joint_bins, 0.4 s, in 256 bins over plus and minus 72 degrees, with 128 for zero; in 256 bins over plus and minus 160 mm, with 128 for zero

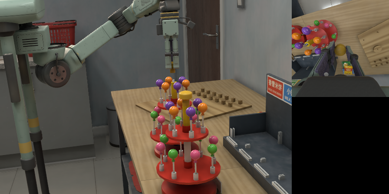R joints -25 117 72 90 60 101 -62, 653 -239 279, -1 -10 -100, 20 97 -10, 31. Torso joints 621. Base. Camera 358 -1520 544, 14 95 -28, 98 -17 -6

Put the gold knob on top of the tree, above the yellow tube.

138 129 125 121 132 131 95 0 128 128 128 128
